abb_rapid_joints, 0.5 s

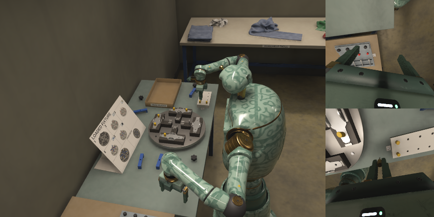R joints 74 93 -70 125 -124 105 -1, 344 -431 958, -1 -1 -100, 0 -100 1, 13. L joints 132 94 -107 121 -133 132 -131, 341 451 1045, 0 0 -100, -94 34 0, 110. Torso joints 303. Base. Camera 106 1190 2126, 25 -76 -61, -97 -24 -9
T_ROB_R: MoveAbsJ [74.2,93.4,-69.5,124.7,-124.3,104.9,-1.4], vmax, fine, tool0;
T_ROB_R: g_MoveTo 12.6;
T_ROB_L: MoveAbsJ [132.1,94.4,-107.5,121.3,-132.6,132.4,-130.7], vmax, fine, tool0;
T_ROB_L: g_MoveTo 110.0;
Set_torso [302.8];
Set_base [0.0,0.0,0.0];

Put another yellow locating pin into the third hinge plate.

T_ROB_R: MoveAbsJ [82.1,72.2,-69.1,129.3,-131.5,120.7,14.9], vmax, fine, tool0;
T_ROB_R: g_MoveTo 0.0;
T_ROB_L: MoveAbsJ [132.2,94.5,-107.4,121.2,-132.6,132.6,-130.9], vmax, fine, tool0;
